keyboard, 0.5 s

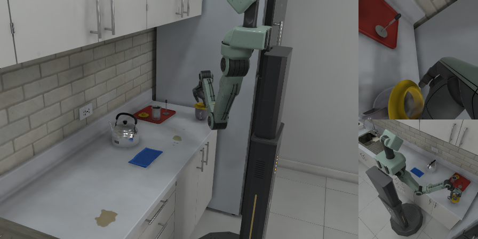R 182 809 2253, 32 93 17, -49 1 87, 57, tips 20 4 149, 20 107 150, 8 53 86, -14 49 77. Base. Camera 1832, 1 39 92, 100 -4 0

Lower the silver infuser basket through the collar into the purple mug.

> a44 r42 s5 q7 z4 thumb 0 -3 0 index 0 3 0 ring 0 1 1
